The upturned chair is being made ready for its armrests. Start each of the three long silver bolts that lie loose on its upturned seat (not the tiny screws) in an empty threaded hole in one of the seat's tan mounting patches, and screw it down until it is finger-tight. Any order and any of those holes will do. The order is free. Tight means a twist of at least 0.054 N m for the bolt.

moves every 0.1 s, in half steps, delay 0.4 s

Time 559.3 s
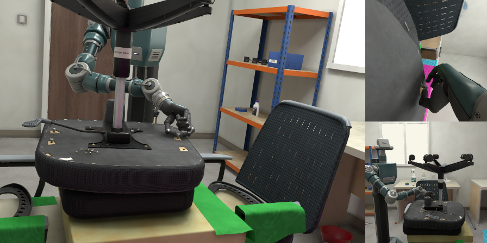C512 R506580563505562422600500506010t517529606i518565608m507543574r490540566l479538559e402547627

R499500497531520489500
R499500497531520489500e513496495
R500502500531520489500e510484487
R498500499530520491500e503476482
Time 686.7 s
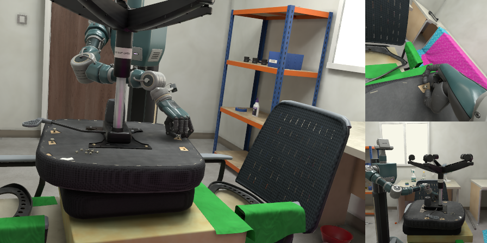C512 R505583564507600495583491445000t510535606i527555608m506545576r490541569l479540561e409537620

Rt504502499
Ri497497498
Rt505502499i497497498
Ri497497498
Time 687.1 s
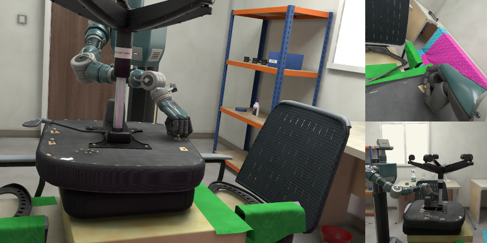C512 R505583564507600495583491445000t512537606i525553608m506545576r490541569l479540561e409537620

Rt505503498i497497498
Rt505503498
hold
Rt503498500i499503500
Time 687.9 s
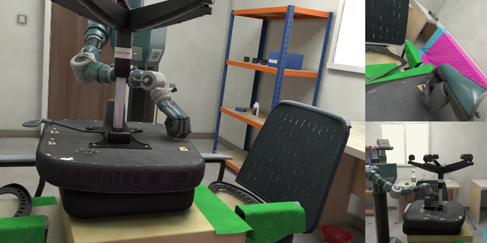C512 R505583564507600495583492445001t517534606i519556608m506545576r490541569l479540561e409536620

Rt491501500i508498500
Rt493502500i506497500
Rt498503500i502496499
Rt502505499i498494498
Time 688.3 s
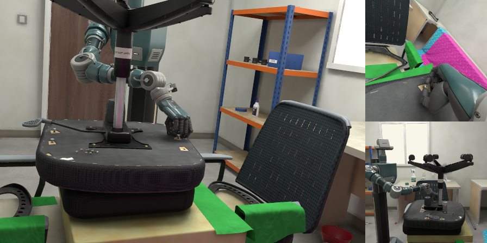C512 R505583564507600495583491445005t516532606i522559608m506545576r490541569l479540561e409537620

Rt504506499i496493498
Rt504504499
hold
Ri498497499
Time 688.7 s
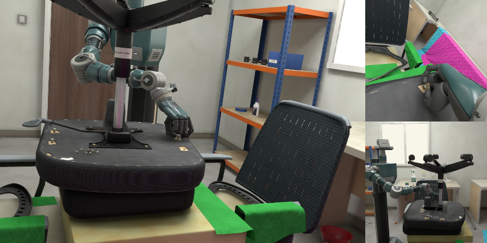C512 R505583564507600495583491445000t510535606i527554607m506545576r490541569l479540561e409537620

Rt503503499
Ri497497498
hold
Rt504502499i498497498
hold
Ri499497498
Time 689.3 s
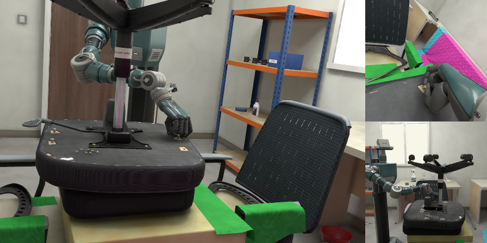C512 R505583564507600495583491445000t512537606i525553608m506545576r490541569l479540561e409537620

Rt500499500i500501500
Rt499498500i501504500
Rt499497500i502504500
Rt498498499
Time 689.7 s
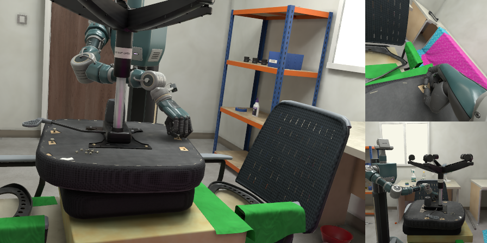C512 R505583564507600495583491445000t513536607i523553608m506545576r490541569l479540561e409537620

Ri503501500
Rt497501500i503499500
hold
Rt499502500i501497499
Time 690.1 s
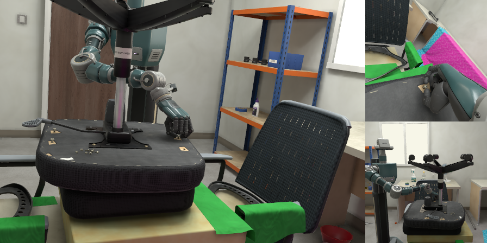C512 R505583564507600495583491445003t512533606i525558608m506545576r490541569l479540561e409537620

Rt502503500i498496499
Rt504505499i496494498
Rt504505499i496494498
Ri497496499
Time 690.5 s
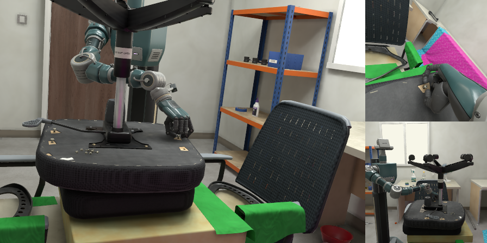C512 R505583564507600495583491445001t510534606i528556608m506545576r490541569l479540561e409537620

hold
hold
Rt503503499
Ri499497498
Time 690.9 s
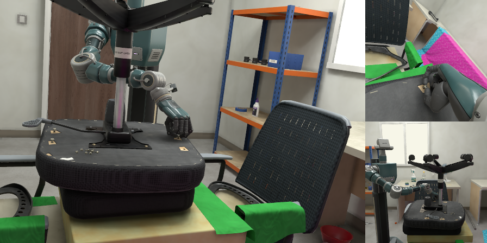C512 R505583564507600495583491445000t512537606i525553608m506545576r490541569l479540561e409537620

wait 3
Rt502503498
Rt500501499i499499499
Rt498498499i501502499
Rt498497500i503504500
Rt499497500i501504500
Rt502498500i498504500
Rt505498500i495503500
Rt507498500i495502500
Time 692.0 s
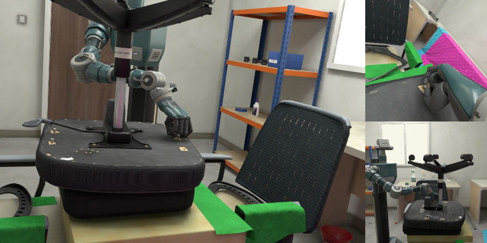C512 R505583564507600495583491445000t511535606i525554608m506545576r490541569l479540561e409537620

Rt499500500i501500500
Rt499500500i500501500m500499499r500500499l500499499
Rt501499500i497503500r500500498
Rt503500500i495501500m500499499l500499499
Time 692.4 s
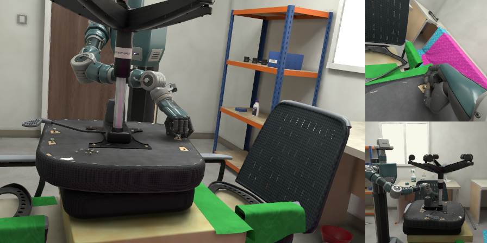C512 R505583564507600495583491445004t514533606i522559608m506545576r490541569l479540561e409537620

Rt503504500i497495500
Ri499495500
Rt501501500i501495500
Rt501498500i501495500
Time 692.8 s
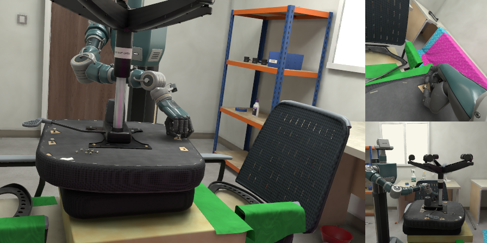C512 R505583564507600495583491445006t516532606i520561608m506544575r490541567l479539560e409537620

Rt500498500i500495500
Rt500502499i500499498m500500499r500500499l500500499
Rt500504498i500499497m500500497r500500497l500500497
Ri500499498l501500497
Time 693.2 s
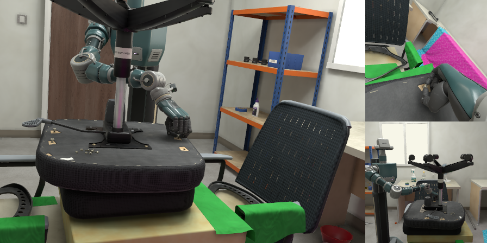C512 R505583564507600495583491445001t517534606i519556608m506543575r490541567l479539560e409537620

Rt500504499i500497499m500500497r500500497
Rm500500497r500500497l501501498
Rm500500497l500500498
Rt501503499m500500497r500500497l500500498
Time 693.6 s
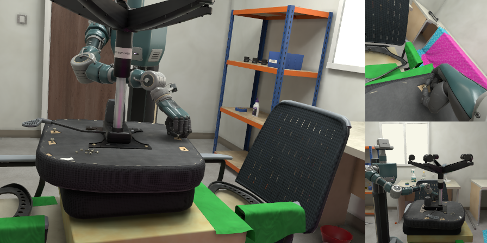C512 R505583564507600495583492445000t517534606i519555607m507544573r490541565l478539558e409537620

hold
Rm500500498r500501498l500501499
hold
hold
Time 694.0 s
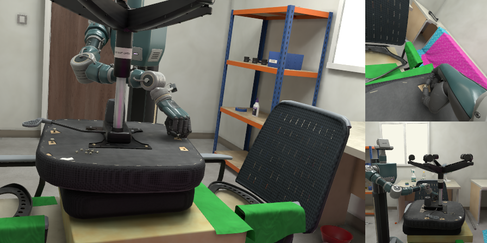C512 R505583564507600495583491445000t517534606i519555608m507544569r490540561l479539555e409537620

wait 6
Rm500500501r500500501
Rt500500499i500503500m500500502r500500502l500500502
Rt500498500i501505500m500500503r500500503
Rt498498500i503504500m500500503l500500503
Rt494499500i506501500m500500503r500500502
Rt491501500i507498500r500499502
Rt492502500i506497500m500500502l501499501
Rt496503500i502496500
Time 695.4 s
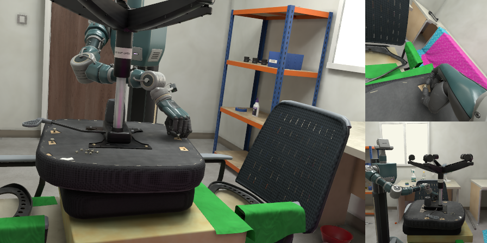C512 R505583564507600495583491445003t517533606i519559608m507544569r491541562l478540556e409537620

Rt502505499i499494499r500500501l500500501
Rt504506499i496493498m500500501l500500501
Rt505505499
Rr500500501
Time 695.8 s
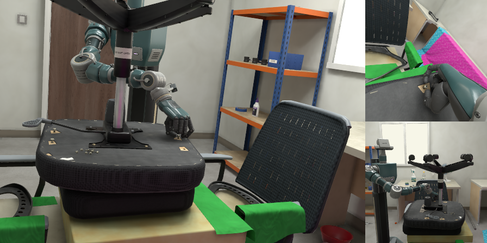C512 R505583564507600495583491445001t508534606i527556608m507544572r491540564l479540558e409537620

Rt504502499l500500501
Rt504502499i497497498m500501501
Rt505502499
Rt505502498i496498498
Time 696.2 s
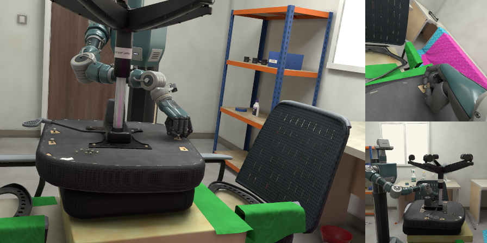C512 R505583564507600495583491445000t511538606i525553608m507543573r491540565l479539559e409537620

Rt506502498
Rt506503498i497497498
Rr500500501
Rt503498500i499501500
Ri500504500
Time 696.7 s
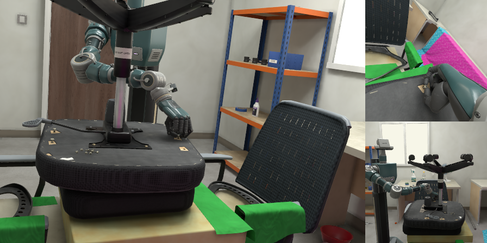C512 R505583564507600495583491445000t513536606i521554608m507544574r491540566l479540560e409536620

Rt502497500i499505500
Rt500498500i500504500
Rt496499500i504502500
Rt492501500i508499500
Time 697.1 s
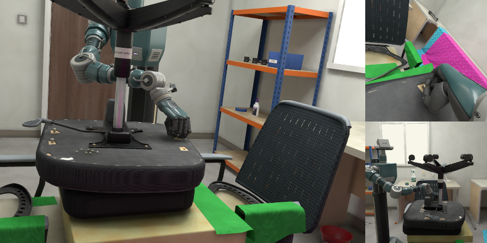C512 R505583564507600495583492445001t517534606i519556608m507544574r491540567l479540560e409536620

Rt491502500i508496500
Rt494503500
Rt499504500i500495499
Rt503505499i497494498
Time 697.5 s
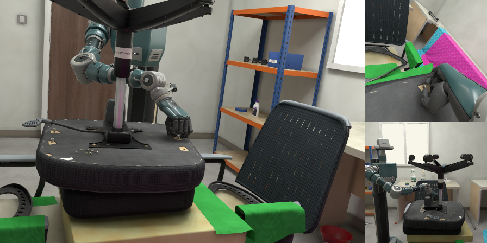C512 R505583564507600495583491445005t515532606i521560608m507544574r491540567l479540560e409537620

Rt505506499i496493498
Rt504503499i497496499
hold
Rt504502499i497498498
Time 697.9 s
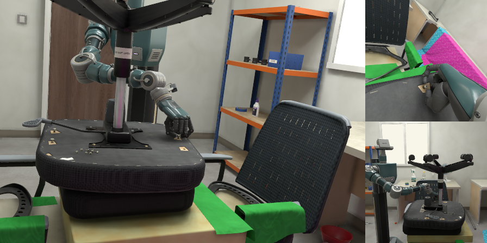C512 R505583564507600495583491445000t509536606i527554608m507544574r491540567l479540560e409537620

Rt505502499i497498498
Ri497498498
Rt506502498i497497498
Ri497497498
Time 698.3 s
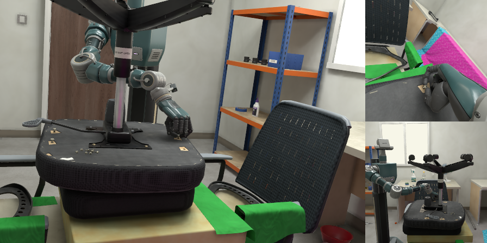C512 R505583564507600495583491445000t511537606i524553608m507544574r491540567l479540560e409537620

Rt505503498
Rt504503499
Rt503498500i500502500
Rt503497500i499505500
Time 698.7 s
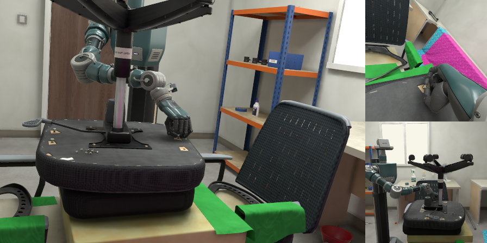C512 R505583564507600495583491445000t514536606i520554608m507544574r491540567l479540560e409536620

Rt502497500i500505500
Rt498498500i503503500
Rt493500500i506500500
Rt490501500i508497500
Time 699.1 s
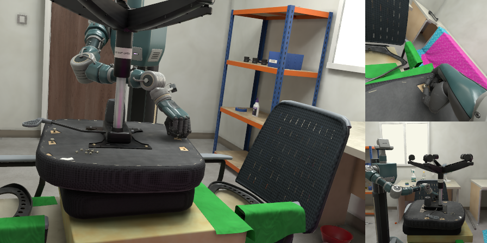C512 R505583564507600495583492445000t517535606i519556608m507544574r491540567l479540560e409537620

Rt492503500i506496500
Rt497503500i502496500
Rt502505499i498495499
Rt505506499i496494498
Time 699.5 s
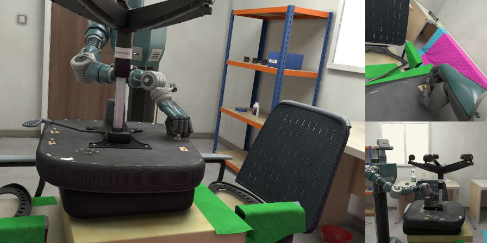C512 R505583564507600495583491445004t513533606i523559608m507544574r491540567l479540560e409537620

hold
Rt504503500
Rt504502499
Rt504502499i497497499
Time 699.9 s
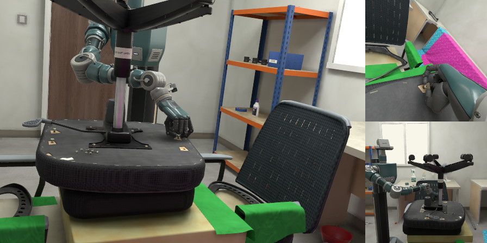C512 R505583564507600495583491445000t509537606i526553608m507544574r491540567l479540560e409537620

Rt504502498
Rt505502498i496498498
Rt506502498
Ri497497498
Rt505503499
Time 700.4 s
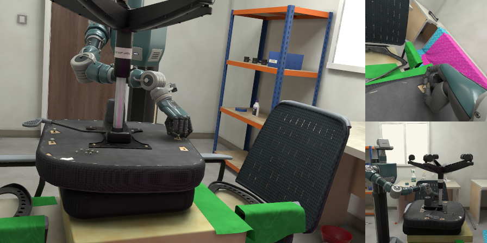C512 R505583564507600495583491445000t512537606i524554608m507544574r491540567l479540560e409537620

Rt503498501i499501500
Rt503497500i500504500
Rt502497500i499505500
Rt499498500i501504500
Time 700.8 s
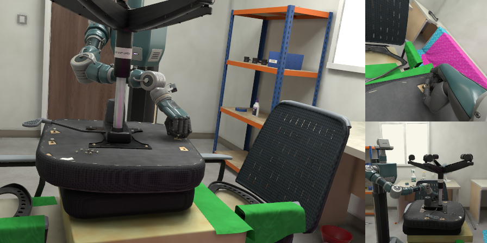C512 R505583564507600495583492444000t516536606i519554608m507544574r491540567l479540560e409536620

Rt495500500i505501500
Rt491501500i508498500
Rt491502500i507497500
Rt495503500i504496500
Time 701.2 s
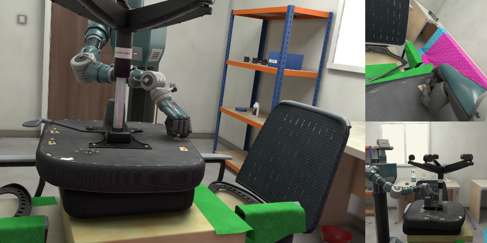C512 R505583564507600495583491445004t518533606i518559608m507544574r491540567l479540560e409537620

Rt500504500i500495499
Rt504506499i497493498
Rt505506499i496494498
Rt504503499
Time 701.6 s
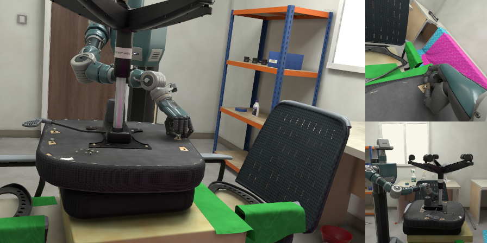C512 R505583564507600495583491445002t508534606i527557608m507544574r491540567l479540560e409537620

hold
Rt504502499i498497498
Ri497497498
hold
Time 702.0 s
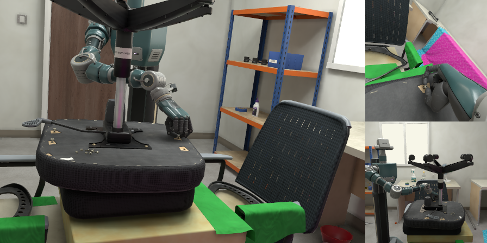C512 R505583564507600495583491445000t511538606i525552608m507544574r491540567l479540560e409537620

Rt504502498i497498498
hold
Rt505502498i498497498
hold
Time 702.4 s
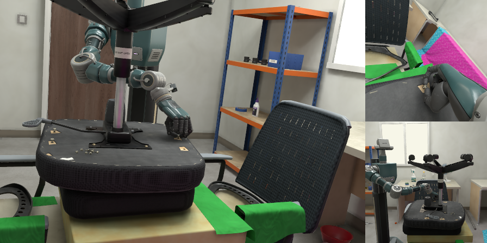C512 R505583564507600495583491445000t512537607i523553608m507544574r491540567l479540560e409537620

Rt501498500i500502500
Rt500497500i502505500
Rt499497500
Rt497499500i503502499
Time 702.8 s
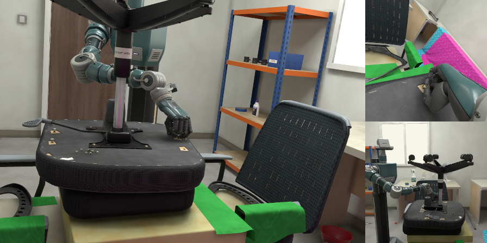C512 R505583564507600495583492445000t514536606i521554608m507544574r491540567l479540560e409536620

Rt495500501i505499500
Rt494501500i505497500
Rt496502500i503497500
Rt500503499i500496499
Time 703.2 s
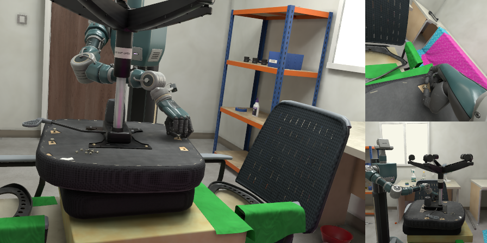C512 R505583564507600495583491445004t513533606i523559608m507544574r491540567l479540560e409537620

Rt503505499i497495498
Rt505506499i496494498
Rt504504500
hold
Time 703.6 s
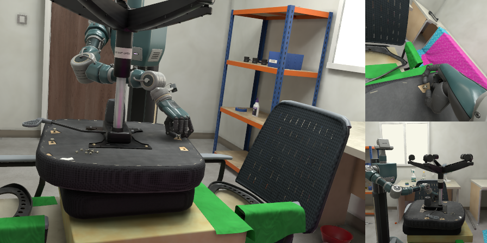C512 R505583564507600495583491445000t508535606i527555608m507544574r491540567l479540560e409537620

Ri498497499
Rt503502499
hold
hold
Ri498497498
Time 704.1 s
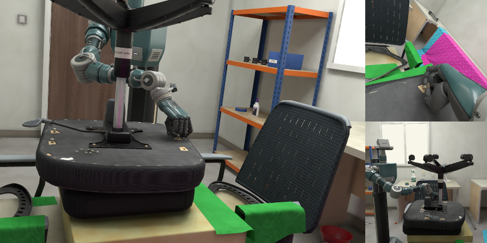C512 R505583564507600495583491445000t512537607i524553608m507544574r491540567l479540560e409537620

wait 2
Rt500499500i501501500
Rt498497500i502503500
Ri503504500
Rt498498500
Rt498499500i502501500
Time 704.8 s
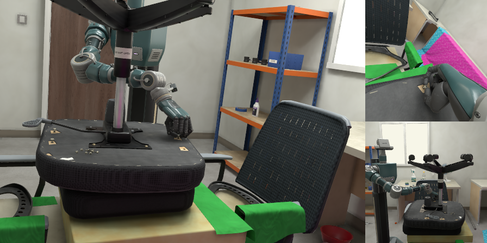C512 R505583564507600495583491445000t511537606i524554608m507544574r491540567l479540560e409537620

Rt498500500
Ri501499500
Rt500502500i500497500
Rt502504499i497495499
